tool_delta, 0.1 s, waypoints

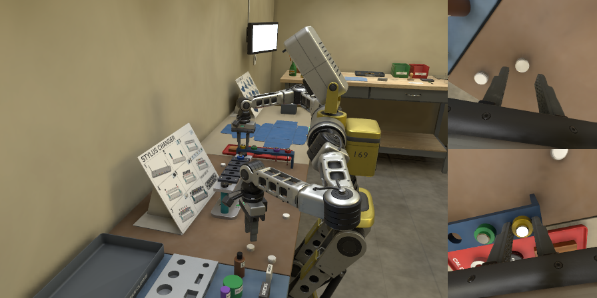R 96 619 1713, 0 100 0, -96 0 27, 29. L 85 646 983, 0 100 0, -25 0 97, 40. Base. Camera 707, 0 35 94, 100 0 0

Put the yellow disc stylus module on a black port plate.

R500500500500500501471 L500500500500500500500 B500500500
